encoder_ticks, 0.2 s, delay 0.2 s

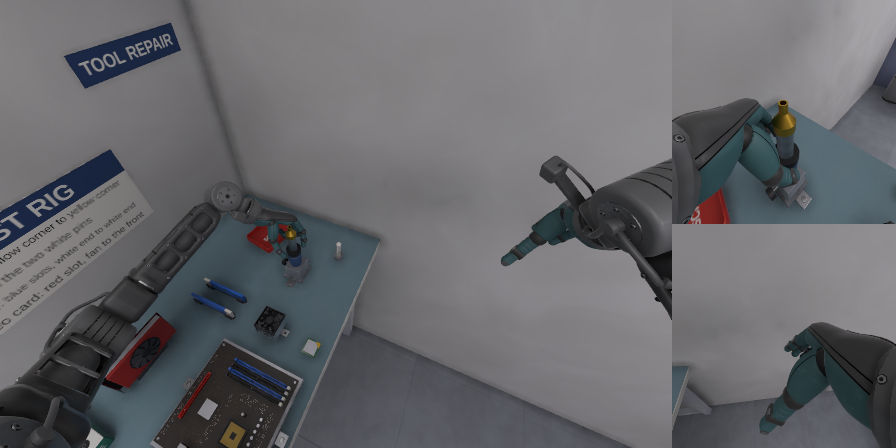R joints 83 22 -63 86 -126 91 -104, 638 -37 1162, -1 29 -96, 96 -27 -9, 96, tips 15 -12 123, 21 106 124, 4 106 125, -13 107 122. L joints 10 47 6 88 84 -76 -12, 518 410 920, -15 -48 -86, -96 28 1, 29, tips 15 -16 124, 15 -77 126, 6 -43 74, -10 -40 66. Torso joints 365. Base. Camera 223 47 1527, 53 40 -75, 60 -80 0
2994,2302,1336,3028,614,3086,862,96,15,-12,123,21,106,124,4,106,125,-13,107,122,2156,2587,2113,3049,3003,1186,1911,29,15,-16,124,15,-77,126,6,-43,74,-10,-40,66,365,0,0,2048

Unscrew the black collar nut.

2994,2302,1337,3028,615,3086,862,96,15,-12,123,21,106,124,4,106,125,-13,107,122,2525,2524,1864,2670,3043,840,1434,19,15,-23,124,15,-68,126,6,-43,74,-10,-40,65,364,0,0,2048
